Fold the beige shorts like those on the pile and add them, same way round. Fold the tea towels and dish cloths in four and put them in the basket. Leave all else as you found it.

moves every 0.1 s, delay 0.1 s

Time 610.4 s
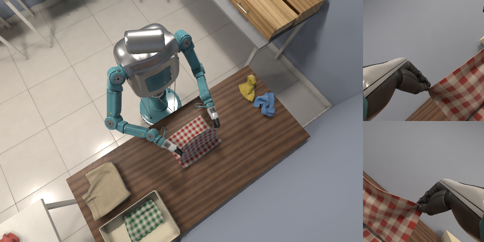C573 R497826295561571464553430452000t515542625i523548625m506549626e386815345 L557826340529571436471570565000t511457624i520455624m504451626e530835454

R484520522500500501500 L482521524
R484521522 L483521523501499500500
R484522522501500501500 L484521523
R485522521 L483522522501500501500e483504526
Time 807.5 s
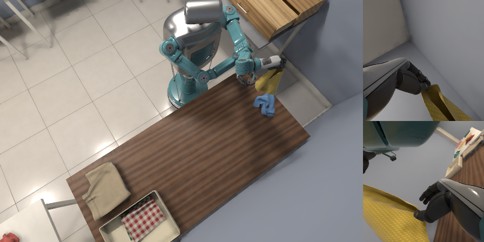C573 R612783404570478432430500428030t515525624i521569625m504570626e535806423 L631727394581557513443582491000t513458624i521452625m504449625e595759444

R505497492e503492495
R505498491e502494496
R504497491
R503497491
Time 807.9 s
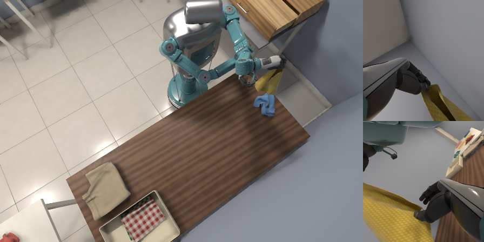C573 R614782400569478432430500429030t515525624i521569625m504570626e536803421 L631727394581557513443582491000t513458624i521452625m504449625e595759444

R502498490
R502498489e500495494
R501498489e500493492
R501499491e500494493
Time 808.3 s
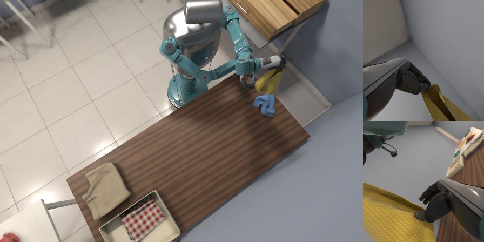C573 R615781396569478432430500429030t515525624i521569625m504570626e536802420 L631727394581558513443582491000t513458624i521452625m504449625e595759444

R500500494e500495494
R500500497
hold
hold
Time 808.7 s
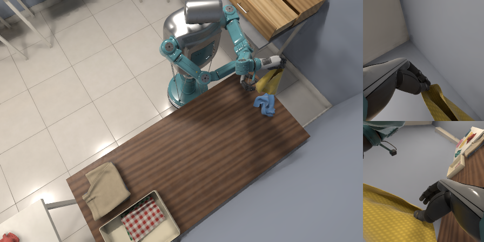C573 R615781393570478432430500429030t515525624i521569625m504570626e536799417 L631727394581558513443582491000t513458624i521452625m504449625e595759444

hold
hold
hold
hold
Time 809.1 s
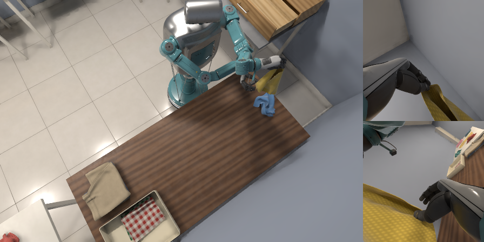C573 R615781393570478432430500429030t515525624i521569625m504570626e536799417 L631727394581558513443582491000t513458624i521452625m504449625e595759444

hold
hold
hold
hold
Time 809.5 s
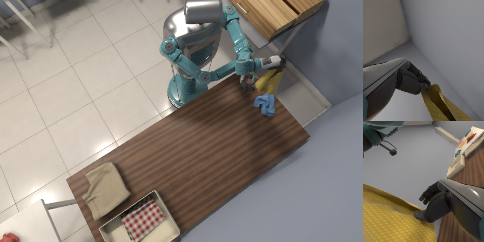C573 R615781393570478432430500429030t515525624i521569625m504570626e536799417 L631727394581558513443582491000t513458624i521452625m504449625e595759444

hold
hold
hold
hold
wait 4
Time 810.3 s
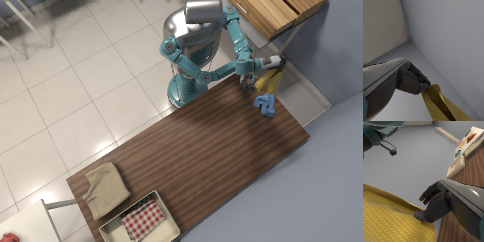C573 R615781393570478432430500429030t515525624i521569625m504570626e536799417 L631727394581558513443582491000t513458624i521452625m504449625e595759444

hold
hold
hold
hold
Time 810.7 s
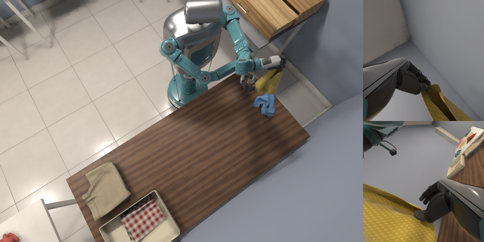C573 R615781393570478432430500429030t515525624i521569625m504570626e536799417 L631727394581558513443582491000t513458624i521452625m504449625e595759444

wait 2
R501500500t500502500i500498500m500498500
Rt500506500i500495500m500495500
R502500500i500495500m500495500
R502500500499501500500t500505500i500495500m500494500
Rt500504500i500495500m500494500
